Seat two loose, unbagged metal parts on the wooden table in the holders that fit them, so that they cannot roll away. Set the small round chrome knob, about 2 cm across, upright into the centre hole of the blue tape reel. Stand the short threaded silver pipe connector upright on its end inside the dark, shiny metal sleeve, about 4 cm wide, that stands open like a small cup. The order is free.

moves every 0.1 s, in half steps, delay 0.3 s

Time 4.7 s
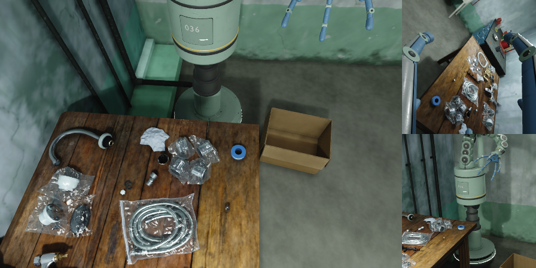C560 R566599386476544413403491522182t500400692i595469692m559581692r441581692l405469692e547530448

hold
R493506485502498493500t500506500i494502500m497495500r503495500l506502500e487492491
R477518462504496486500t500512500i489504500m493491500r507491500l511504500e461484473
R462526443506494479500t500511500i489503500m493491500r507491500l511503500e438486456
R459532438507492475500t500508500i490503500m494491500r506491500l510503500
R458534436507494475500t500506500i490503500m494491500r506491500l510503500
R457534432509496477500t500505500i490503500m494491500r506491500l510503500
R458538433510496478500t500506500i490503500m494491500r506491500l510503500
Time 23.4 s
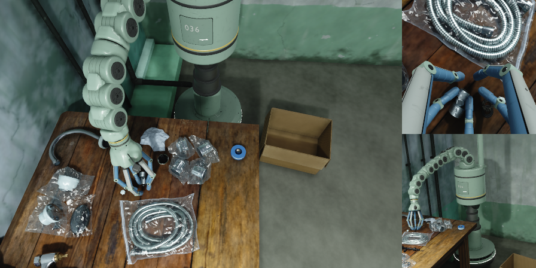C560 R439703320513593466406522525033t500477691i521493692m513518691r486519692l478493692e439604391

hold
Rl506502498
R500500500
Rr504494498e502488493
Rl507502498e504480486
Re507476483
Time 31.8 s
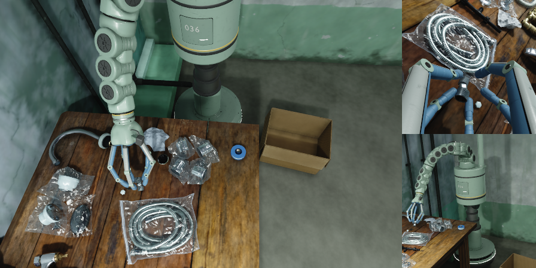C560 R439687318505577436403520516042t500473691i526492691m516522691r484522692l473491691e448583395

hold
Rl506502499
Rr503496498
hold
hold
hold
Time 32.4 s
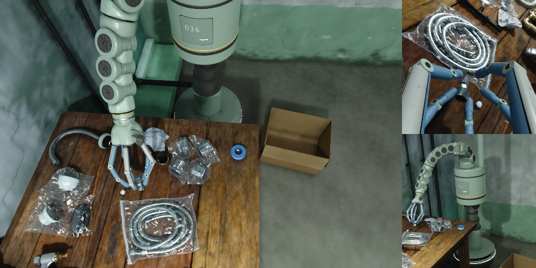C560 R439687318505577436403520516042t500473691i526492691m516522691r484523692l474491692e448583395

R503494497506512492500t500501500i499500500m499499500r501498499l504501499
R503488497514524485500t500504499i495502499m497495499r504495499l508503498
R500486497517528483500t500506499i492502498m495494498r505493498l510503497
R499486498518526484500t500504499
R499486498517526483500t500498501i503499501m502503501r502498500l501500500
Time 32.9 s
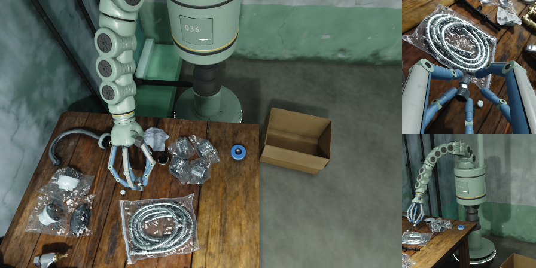C560 R439686318504579438405523522042t500473691i526492691m515521691r483523691l474491692e448582394

R502486499517528483500t500496501r502497500
R501488502518528481500
R501490504518530481500r503496499l502501499
R499490508518530481500r503496499
R505492512518530481500r503495498l504501498
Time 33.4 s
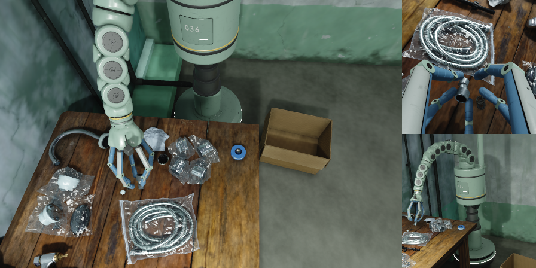C560 R440684318503587451417530548040t500475691i524492691m514520691r483523692l473491692e449575388

R509494516518530481500
R509494519518530481500r504495498
R511496522520530483500l505502499
R512498524520530483500l506502499
R512498524518530481500
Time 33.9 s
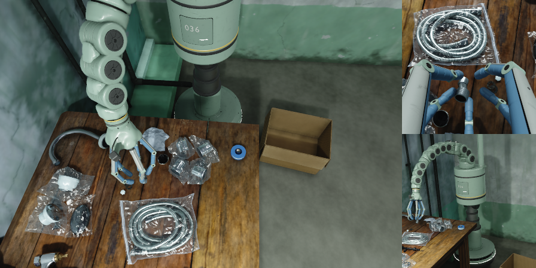C560 R441682322507593465439532573040t500474691i524492691m515520691r484522692l473491692e449572386

R512500529518530481500r504495499l507502498
R515502532518528481500
R518502532520528483500l507502498
R515502532520528483500l507502498
R512502529518528481500r504494498l508503498
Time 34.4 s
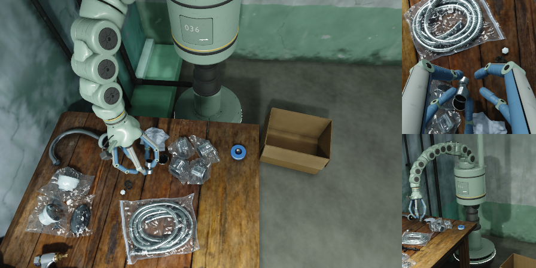C560 R445681330514597478467526591040t500474691i524492691m515520691r484522692l473491692e449572385

R514502528518530481500
R511504528518530481500
R510510523518528481500
R506520513518528481500r505493497l509503497
R502520506517522486500
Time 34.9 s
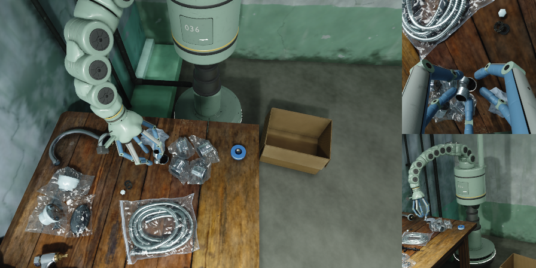C560 R449682339526596489497512599040t500474691i524492691m515520691r484522692l474492692e446574385

hold
hold
hold
R498502501r506492497l509503497
R500508503503502497500
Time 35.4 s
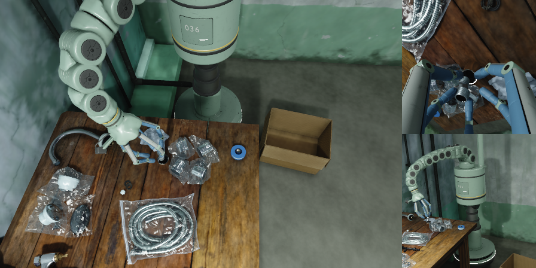C560 R451685342535594495515499599040t500474691i524492691m515520691r484522692l474492691e443583385

R500518506506506492500l510503497
R498524504508506491500
R497522503503504495500
R500520503
R500518500
R500522497l511503497
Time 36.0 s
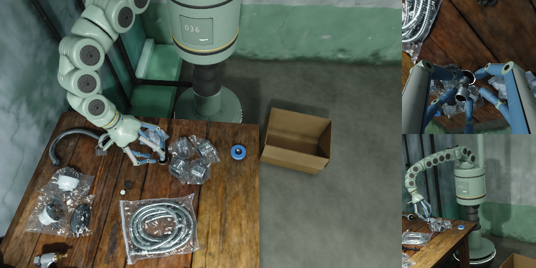C560 R451688343539592498518495598039t500474691i524492691m515520691r484522691l474492691e441590385

R502522499r506491497
R500520497
R498514491
R498510491
Rr507491497
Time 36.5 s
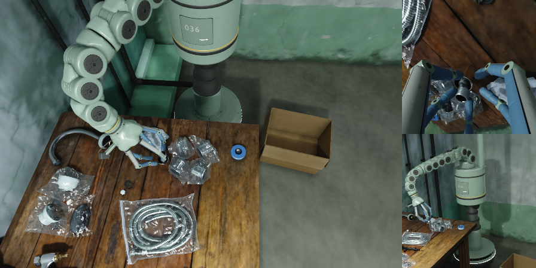C560 R451694343540592498518494598039t500474691i524492691m515520691r484522691l475492691e441597385

Rl512504497
hold
Rr507490497
Rl512504497
Rt500496500i504499500m503504500r505493497l507502497
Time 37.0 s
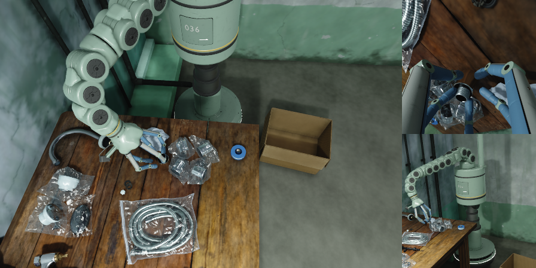C560 R451696342540592498518495598039t500474691i524492691m515520691r484522691l475492691e441601385

Rt500490500i510497500m506508500r501499498l501500498
Rt500486500i513496500m508511500r497505498l494498498
Rt500490500r495506498l493498498
Rr495507499l492497499
Rr496506501l493498501
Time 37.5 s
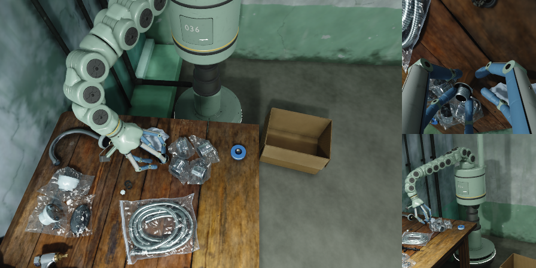C560 R451696342540592498518495598046t500469691i528491691m518524691r484522691l474491691e441601385

R500498500r497504502l495498502
R500496500
R500494500r499501501
R500492500
R500488500
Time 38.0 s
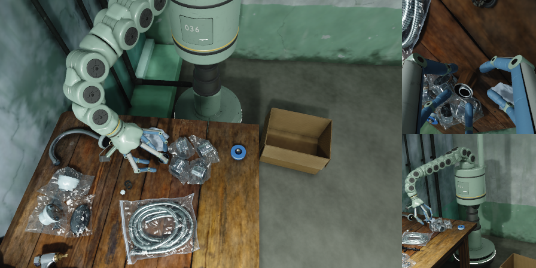C560 R451696342540592498518495598067t500459691i538488691m523532691r477531691l463488691e441601385

R500482500
R500474500
R500458500
R498446501498500501500
R499442508494500502500
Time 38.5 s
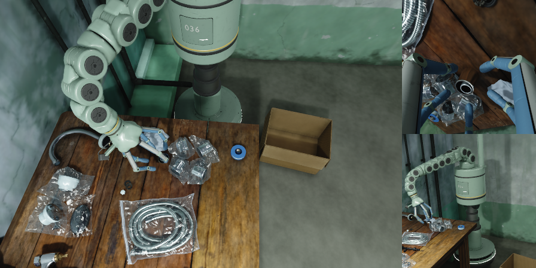C560 R451693342540592498518495598068t500459691i538488691m523532691r476533692l462488691e441597385

R503442519491500502500e513412515
R505446524488500505500e519414528
R511454531484500506500e512416545
R510458539481498506500e498420562
R513462542481498506500e488430571
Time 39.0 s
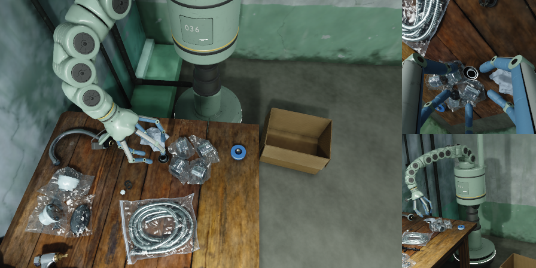C560 R451680344538592493519500598068t500459691i538488691m523532691r476533692l462488691e442578387

R516464539478498506500e475438578
R511470531483500504500
R503486516
R500498503
hold
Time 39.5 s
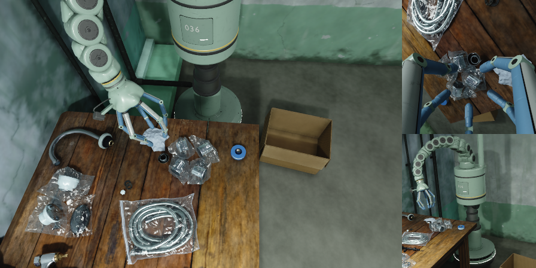C560 R454669352533591476518519597068t500459691i538488691m523532691r476533692l462488691e440558404

hold
hold
R500502500
hold
hold
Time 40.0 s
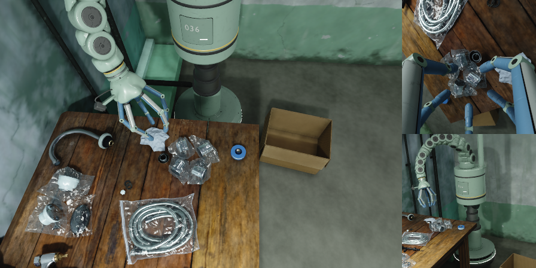C560 R454666354532591473518522596068t500459691i538488691m523532691r476533692l462488691e439555408

hold
hold
hold
hold
hold
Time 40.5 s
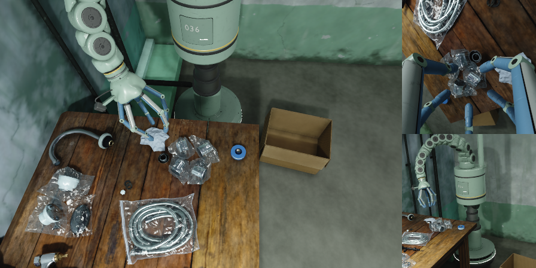C560 R454667354533591473518522596068t500459691i538488691m523532691r476533692l462488691e439555408

hold
hold
hold
hold
hold
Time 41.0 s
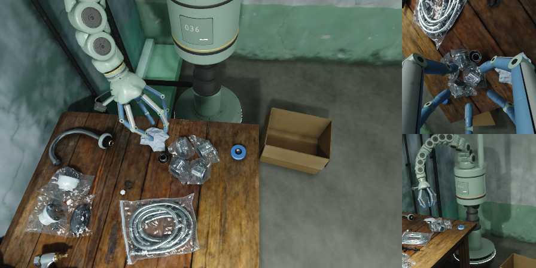C560 R454667354533591473518522596068t500459691i538488691m523532691r476533692l462488691e439555408

done
